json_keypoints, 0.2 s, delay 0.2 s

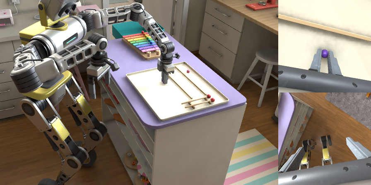R 363 -176 1018, 0 0 -100, 0 -100 0, 110. L 486 321 800, 0 0 -100, 75 -66 0, 17. Base. Camera 902 -1056 1719, -31 76 -58, 92 40 2
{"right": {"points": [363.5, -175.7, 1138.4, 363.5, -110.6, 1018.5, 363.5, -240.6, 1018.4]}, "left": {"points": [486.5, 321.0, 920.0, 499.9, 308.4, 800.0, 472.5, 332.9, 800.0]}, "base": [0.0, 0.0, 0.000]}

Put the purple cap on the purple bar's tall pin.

{"right": {"points": [363.5, -175.7, 1138.4, 363.5, -110.7, 1018.4, 363.4, -240.7, 1018.4]}, "left": {"points": [485.9, 321.5, 934.9, 493.2, 314.4, 814.9, 478.3, 327.7, 814.9]}, "base": [-0.1, 0.0, 0.000]}
